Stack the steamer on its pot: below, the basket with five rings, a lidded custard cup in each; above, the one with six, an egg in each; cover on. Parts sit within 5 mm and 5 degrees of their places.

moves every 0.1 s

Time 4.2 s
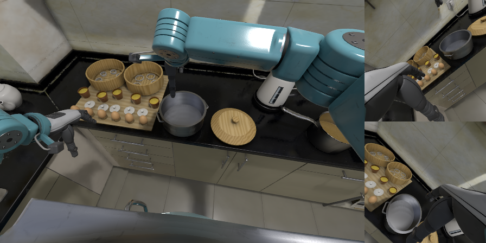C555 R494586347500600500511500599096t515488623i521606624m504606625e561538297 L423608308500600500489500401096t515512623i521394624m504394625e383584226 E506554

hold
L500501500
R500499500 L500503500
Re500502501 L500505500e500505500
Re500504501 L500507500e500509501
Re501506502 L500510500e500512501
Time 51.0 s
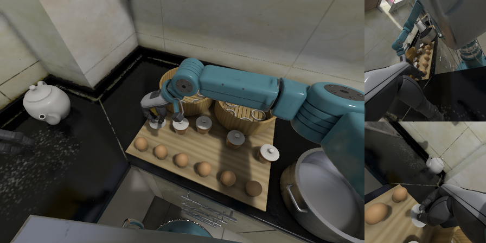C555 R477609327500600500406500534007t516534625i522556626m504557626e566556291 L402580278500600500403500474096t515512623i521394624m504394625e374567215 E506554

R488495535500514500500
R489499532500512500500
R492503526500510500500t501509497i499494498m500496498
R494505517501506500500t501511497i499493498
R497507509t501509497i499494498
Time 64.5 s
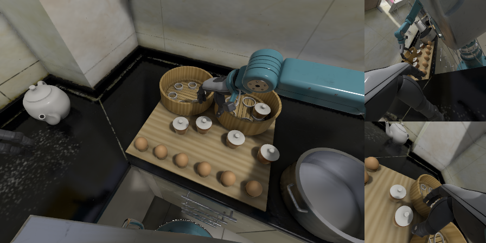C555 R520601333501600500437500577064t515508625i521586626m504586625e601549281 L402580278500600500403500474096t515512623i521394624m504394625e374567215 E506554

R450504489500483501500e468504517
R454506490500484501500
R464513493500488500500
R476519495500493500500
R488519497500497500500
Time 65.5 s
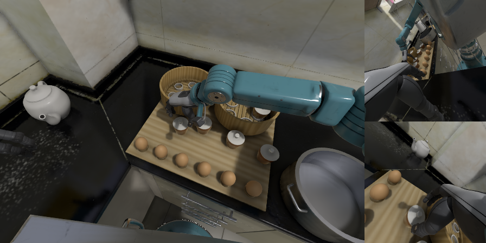C555 R498611328500600500420500559064t515508625i521586626m504586625e585555287 L402580278500600500403500474096t515512623i521394624m504394625e374567215 E506554

R501506500
R501512500
R501519500
R500521500t500502500i500498500m500498500
R500520500i500499500m500499500
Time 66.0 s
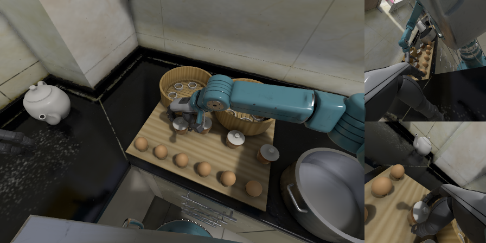C555 R499618328500600500420500559063t515508625i521586626m504586625e585559286 L402580278500600500403500474096t515512623i521394624m504394625e374567215 E506554

R500515500t500507500i500496500m500497500
R500509500t500500499i500500499m500499500
R500503500t500505500i500496500m500497500
Rt500498500i500501500m501500500
Rt500502500i500497500m500497500
Rt500504500i500495500m500495500
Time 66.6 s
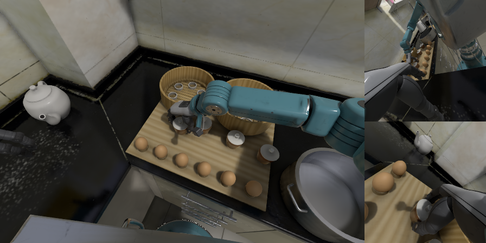C555 R499622328500600500420500559056t515512624i521582625m504583625e584561285 L402580278500600500403500474096t515512623i521394624m504394625e374568215 E506554

hold
Rt500504500i500499500m500495500
Ri500498500m500499500
Rt500509499i500495499m500498499
Rt501515498i500491499m500496499
hold
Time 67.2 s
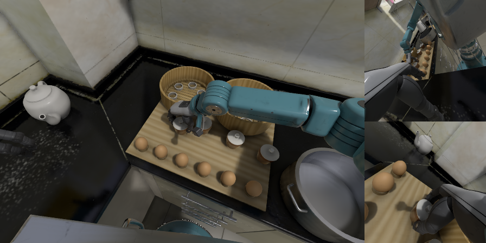C555 R499622328500600500420500559049t515515624i522579625m504579625e584561285 L402580278500600500403500474096t515512623i521394624m504394625e374567215 E506554

Rt501515498i499490499m500494499
Rt501515498
hold
hold
R500496500
R500491500
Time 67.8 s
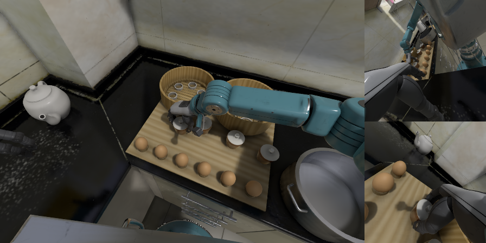C555 R499621328500600500420500559049t515515624i521578625m504579625e584561285 L402580278500600500403500474096t515512623i521394624m504394625e374567215 E506554

R500482500e503488503
R500474500e504483504
R500464500e505479505
R502457501e506477504
R508457504e509477502
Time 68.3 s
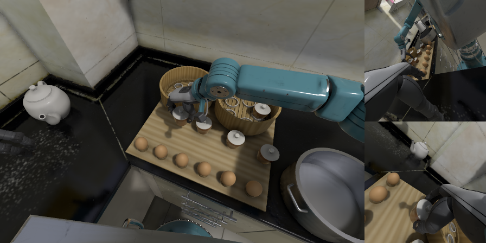C555 R500604328500600500420500560049t515515624i521578625m504579625e586553287 L402580278500600500403500474096t515512623i521394624m504394625e374568215 E506554

R515461507e513479499
R525471512e517483496
R534481516e522488492
R543491520e524495489
R547497522e524499487
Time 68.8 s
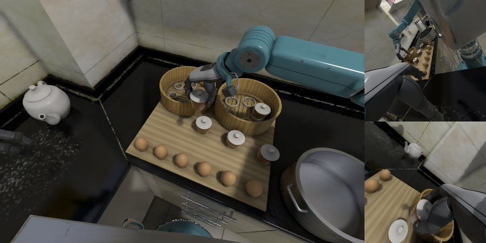C555 R516593336500600500420500559049t515515624i521578625m504579625e596545284 L402580278500600500403500474096t515512623i521394624m504394625e374567215 E506554

R548501523e521500487
R548503523e518501488
R548505522e515503489
R548508522e512505491
R548511522e508506493
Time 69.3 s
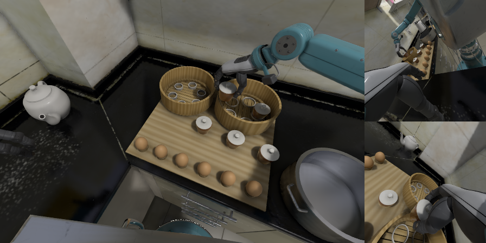C555 R541596347500600500420500559049t515515624i521578625m504579625e604546279 L402580278500600500403500474096t515512623i521394624m504394625e374567215 E506554

R547514522e505508494
R545517521e501509497
R544520520e497510500
R541520519e493509503
R536519517e490508505
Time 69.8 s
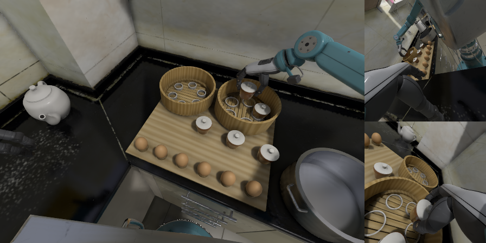C555 R562605357500600500420500560049t515515624i521578625m504579625e604551278 L402580278500600500403500474096t515512623i521394624m504394625e374567215 E506554

R528519513e489507506
R519518509
R510515505
R503510502
R501505501t500515498i500490499
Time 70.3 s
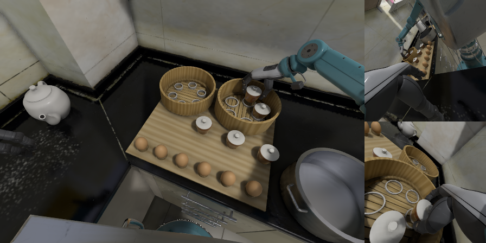C555 R571613361500600500420500559049t515515624i521578625m504579625e600555280 L402580278500600500403500474096t515512623i521394624m504394625e374567215 E506554

R500501500
hold
hold
R500503500
R500506500
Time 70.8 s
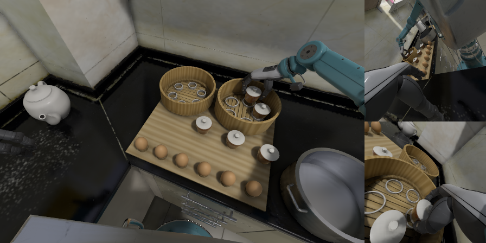C555 R571615361500600500420500559049t515515624i521578625m504579625e599555280 L402580278500600500403500474096t515512623i521394624m504394625e374567215 E506554

R500510500
R500512500
R500512500
R500509500t500512498i500493499m501496499
R500505500t500504500i500498500m500499500
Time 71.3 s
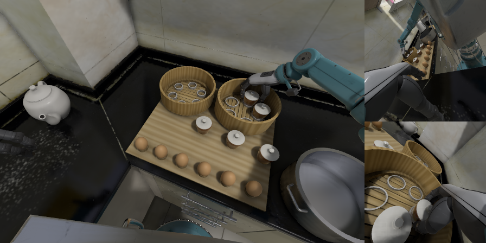C555 R571620362500600500420500559049t514515624i522578625m504579625e597558280 L402580278500600500403500474096t515512623i521394624m504394625e374567215 E506554

Rt500499500i500501500m500501500
Rt500499500
Rt500499500i500502500m500502500
Rt500498500i500503500m500503500
Rt500495500i500506500m500506500
Rm500504500
